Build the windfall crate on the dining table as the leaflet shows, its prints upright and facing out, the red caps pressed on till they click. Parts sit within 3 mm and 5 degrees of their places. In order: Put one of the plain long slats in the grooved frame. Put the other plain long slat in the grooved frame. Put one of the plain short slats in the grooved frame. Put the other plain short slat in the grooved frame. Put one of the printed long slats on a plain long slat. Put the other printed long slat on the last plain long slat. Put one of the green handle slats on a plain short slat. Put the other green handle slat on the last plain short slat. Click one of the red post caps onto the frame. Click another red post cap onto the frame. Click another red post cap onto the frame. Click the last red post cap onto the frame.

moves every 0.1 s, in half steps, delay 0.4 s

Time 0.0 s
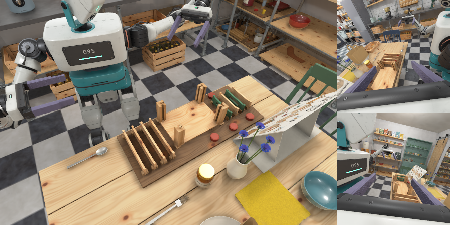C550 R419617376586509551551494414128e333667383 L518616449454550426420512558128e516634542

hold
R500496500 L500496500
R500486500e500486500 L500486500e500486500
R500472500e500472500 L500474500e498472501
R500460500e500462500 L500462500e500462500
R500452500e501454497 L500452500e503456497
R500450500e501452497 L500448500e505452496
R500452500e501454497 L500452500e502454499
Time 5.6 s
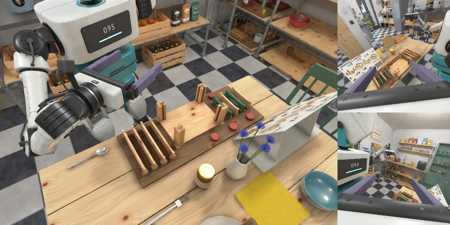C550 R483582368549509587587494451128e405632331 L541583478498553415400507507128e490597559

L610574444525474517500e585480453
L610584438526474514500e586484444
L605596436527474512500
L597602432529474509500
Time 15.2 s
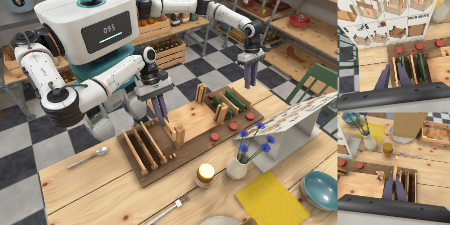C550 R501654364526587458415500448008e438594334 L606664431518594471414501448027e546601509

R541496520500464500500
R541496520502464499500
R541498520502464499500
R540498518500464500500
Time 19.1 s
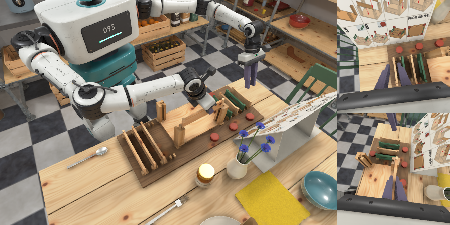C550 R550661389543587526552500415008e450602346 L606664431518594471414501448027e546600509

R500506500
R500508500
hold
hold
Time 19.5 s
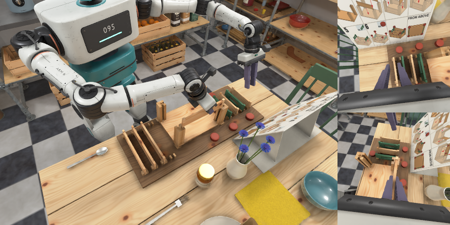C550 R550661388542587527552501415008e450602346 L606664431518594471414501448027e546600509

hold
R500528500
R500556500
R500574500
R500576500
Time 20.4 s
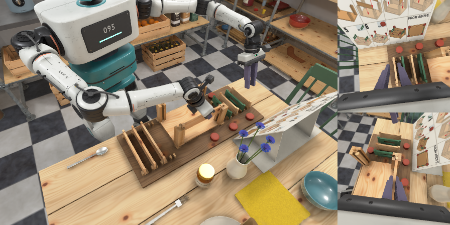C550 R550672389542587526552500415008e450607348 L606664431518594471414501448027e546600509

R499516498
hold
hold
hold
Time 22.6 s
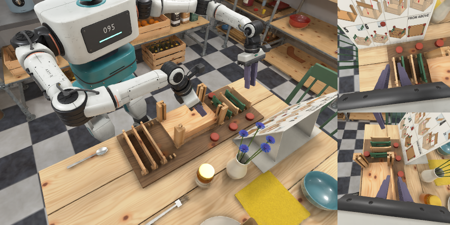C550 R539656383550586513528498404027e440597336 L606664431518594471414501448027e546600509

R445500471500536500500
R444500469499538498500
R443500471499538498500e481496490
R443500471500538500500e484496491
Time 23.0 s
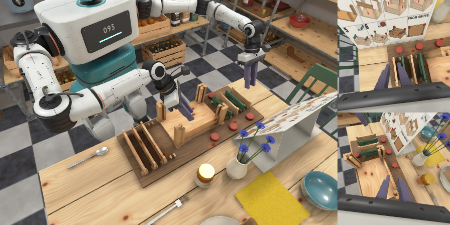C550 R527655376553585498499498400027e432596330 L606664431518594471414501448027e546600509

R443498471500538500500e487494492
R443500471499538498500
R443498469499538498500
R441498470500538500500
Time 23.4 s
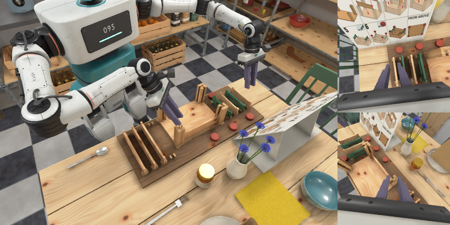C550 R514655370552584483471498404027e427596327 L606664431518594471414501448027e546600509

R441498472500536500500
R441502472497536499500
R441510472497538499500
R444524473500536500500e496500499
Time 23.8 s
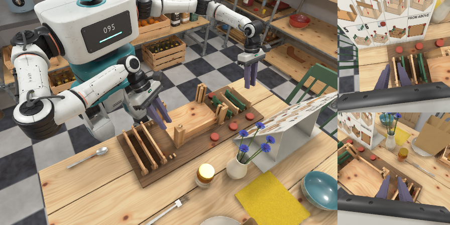C550 R502655363546583469445499416027e424596325 L606664431518594471414501448027e546601509

R455554480500528500500e497500499
R469582485500520500500e502528506
R485582493500512500500
R495562498
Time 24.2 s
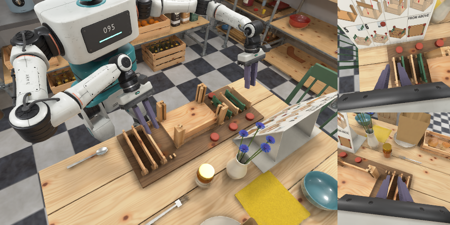C550 R488655357537582456424500435027e421598324 L606664431518594471414501448027e546601509

R498532501
hold
hold
hold
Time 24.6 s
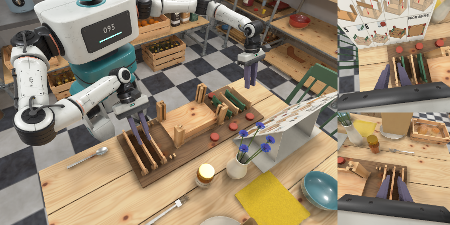C550 R481670354530582451414500448027e421602325 L606664431518594471414501448027e546601509

R500526500
R500552500
R500564500
R500562500e503528509
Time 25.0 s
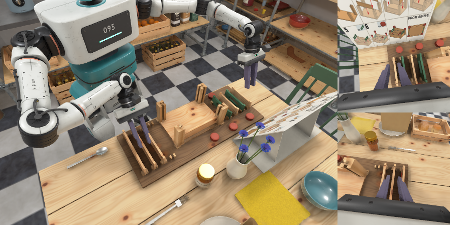C550 R481674354530582451414500448027e421605325 L606664431518594471414501448027e546600509

R500550500
R500534500
R498516501
hold
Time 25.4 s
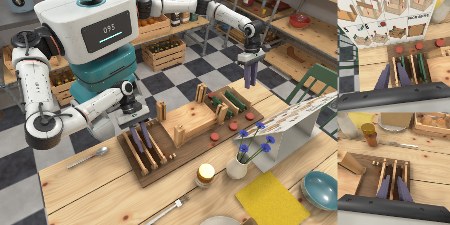C550 R481685354530582451414500448027e420610326 L606664431518594471414501448027e546600509

hold
R500500500500500500473
hold
hold
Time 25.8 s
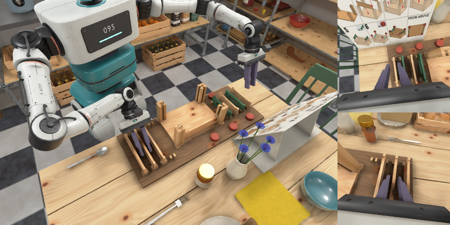C550 R481691354530582451414500448027e421614327 L606664431518594471414501448027e546600509

hold
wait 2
R500496500
R500482500
R500462500
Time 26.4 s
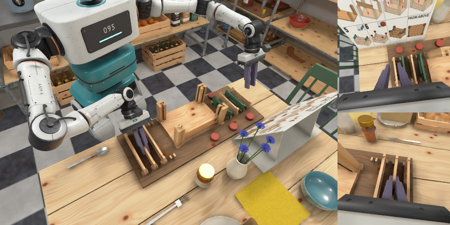C550 R481691354530582451414500448008e421614327 L606664431518594471414501448027e546600509

R500446500
R500432500
R500420500e503452490
R502412499
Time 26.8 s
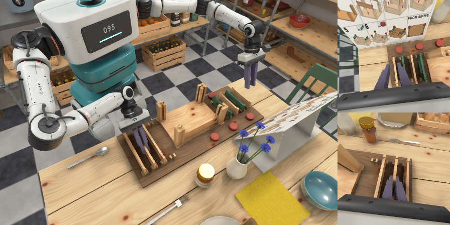C550 R481689354530582451415500448008e421613327 L606664431518594471414501448027e546601509

R502410499
R499414498
R499430498e504446499
R500450500e504442501 Le500498500
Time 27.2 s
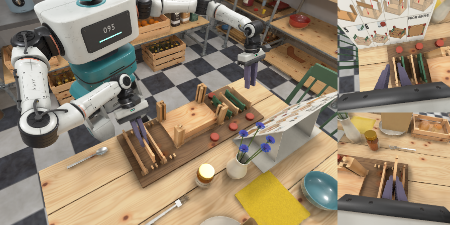C550 R481673354530582451415500448008e420605325 L606664431518594471414501448027e546600509

R501474502e505464502
hold
hold
hold
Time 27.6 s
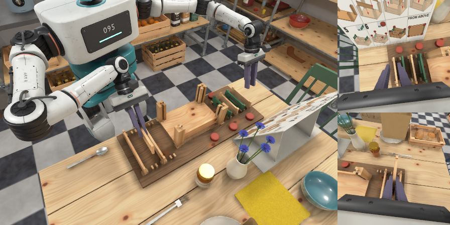C550 R481656354530582451415500448008e420594324 L606664431518594471414501448027e546601509

R512498515500488500500
R523498530500478500500
R534498541500472500500
R539498550500466500500
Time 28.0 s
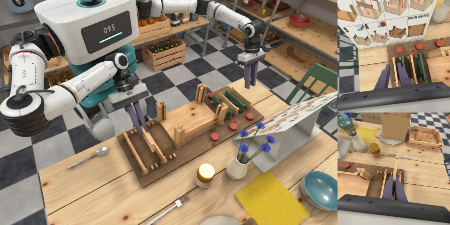C550 R481654354530582451414500448008e421590324 L606664431518594471414501448027e546601509

R540496554500464500500
R540496554500462500500e518488509
R540496554502462499500
R540496554502464499500
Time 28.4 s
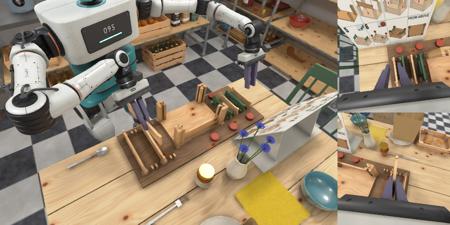C550 R487653361537582456424500434008e423589325 L606664431518594471414501448027e546601509

R540498554502464499500
R538496554499464498500
R536496555499464498500
R538496554502464499500
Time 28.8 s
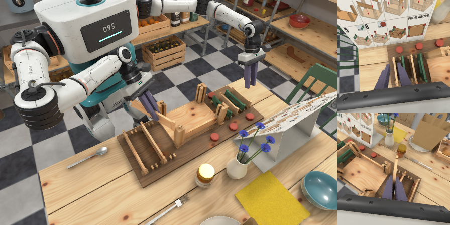C550 R496653373548582469446500416008e428588327 L606664431518594471414501448027e546600509

R538498554502464499500e514494510
R536498555500464500500
R536496553500464500500
R536496555502464499500
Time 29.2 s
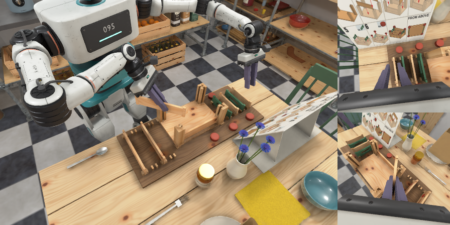C550 R504652384555582482470499404008e432588330 L606664431518594471414501448027e546600509

R534496554502464499500
R534496554500464500500
R535496556500464500500
R535496556502464499500e521494518
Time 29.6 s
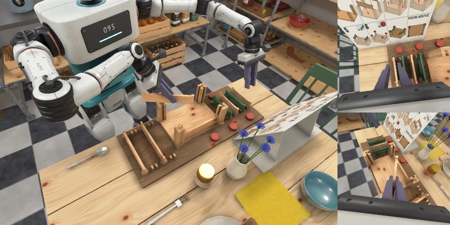C550 R513651396557582498497499400008e436587333 L606664431518594471414501448027e546600509

R534496554502464499500
R533498552499464498500
R529510547499468498500
R522524537500474500500
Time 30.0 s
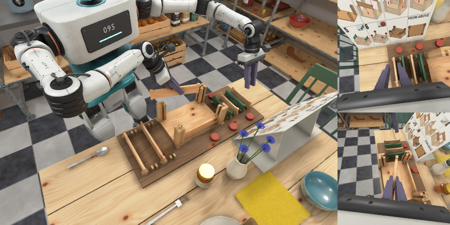C550 R520651409555582514525500403008e441587336 L606664431518594471414501448027e546600509

R512536521502486499500
R505540507
R500526500500498500500
hold
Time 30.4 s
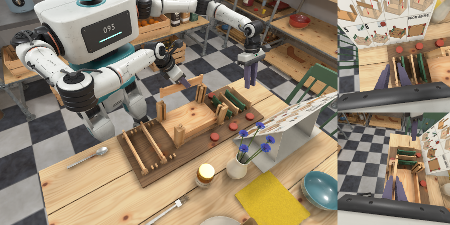C550 R527652419550582527548500412008e446588341 L606664431518594471414501448027e546600509

hold
hold
hold
R501504502
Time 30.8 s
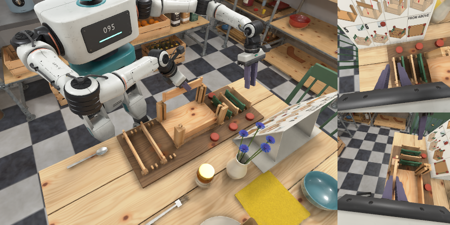C550 R528659421549582530553500415008e448593343 L606664431518594471414501448027e546600509

R501508502500502500500
R501508502
R498506501
R499504498
R501502497
R501502497
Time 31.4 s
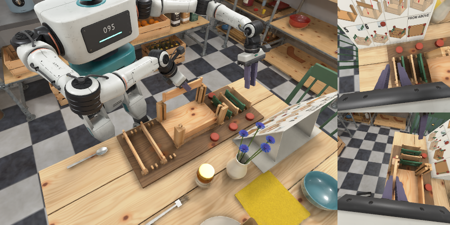C550 R528659421549582530552500415008e448593343 L606664431518594471414501448027e546600509

hold
R501502497
hold
R501504497
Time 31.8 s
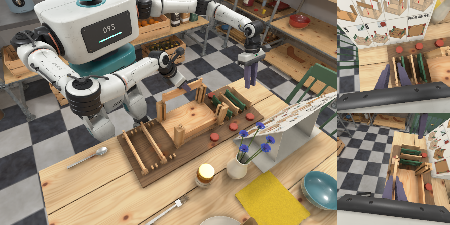C550 R528660421549582530552500414008e448594343 L606664431518594471414501448027e546600509

R500504500
R500506500
R500506500
hold
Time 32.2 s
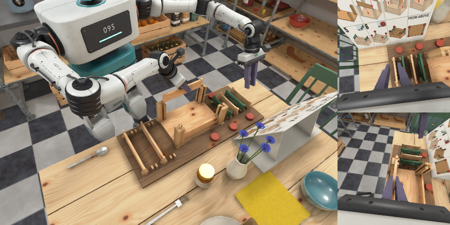C550 R528661421549582530552500415008e448594343 L606664431518594471414501448027e546600509

hold
hold
R500526500
R500556500
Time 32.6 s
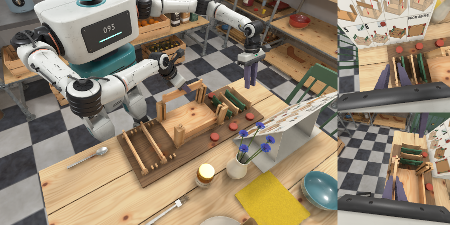C550 R528662421549582530552500414008e448595343 L606664431518594471414501448027e546600509

R500572500
R500574500e501538508
R500574500e502538512
R500570500e500540511
R500554500
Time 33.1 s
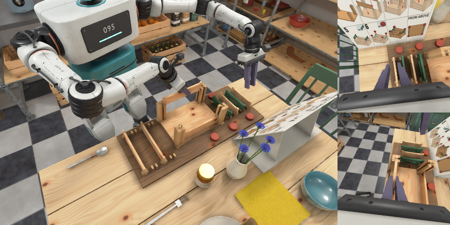C550 R528668421549582530552500414008e448598344 L606664431518594471414501448027e546600509

R500534500500500500519
R499514498
hold
hold
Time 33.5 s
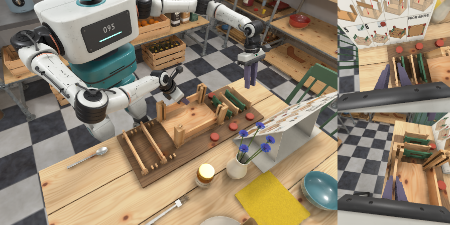C550 R528684421549582530552500414008e449607346 L606664431518594471414501448027e546600509

R500500500
hold
hold
hold
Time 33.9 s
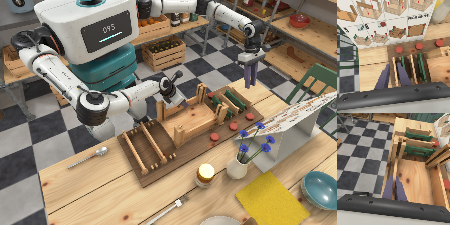C550 R528688421549582530552500415011e448610347 L606664431518594471414501448027e546600509

R500474500 L500526500
R500448500 L501556497
R500432500 L501576497
R500424500e503448490 L501584497
R497418499 L502582499500498500500
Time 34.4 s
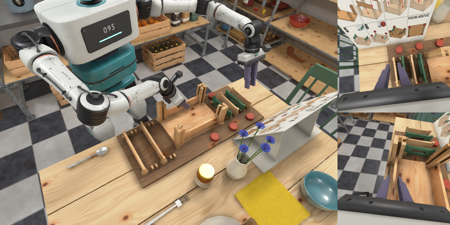C550 R528688421549582530552500414027e448610347 L606665431518594471414501448027e546600509

R494416496500502500500 L500572500
R486424486498506501500 L500554500
R477432476498510501500 L500534500
R462448465500514500500 L500516500
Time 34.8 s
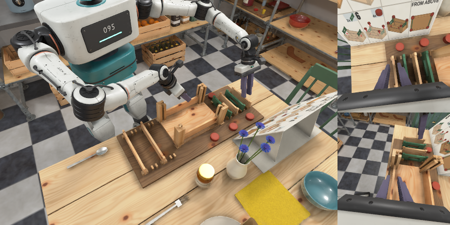C550 R528672421549582530552500414027e448602344 L606682430518594471415500448027e546605507

R451466452500518500500 L500504500500500500473
R444486443500522500500e449486457
R439502441500524500500e445492458
R438512439501524502500e444502461 Le501494502
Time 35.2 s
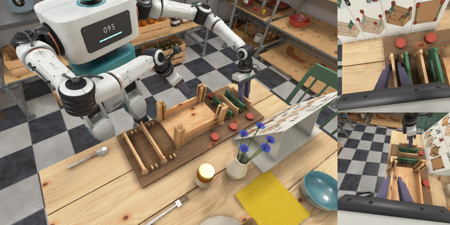C550 R524656417551582526547499412027e446592341 L606692430518594471415500447027e546610505

R438512437501524502500e441506464
R438512437500524500500e437506465
R436512440500524500500
R438514439499526503500
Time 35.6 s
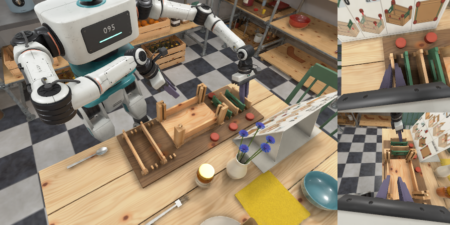C550 R509654403555582516529500404027e432589330 L606692430518594471415500448008e546610505

R440514438499526503500 L500498500
R443512435500524500500e431504480 L500482500
R449514433500524500500 L500462500
R460518429499524503500 L500444500
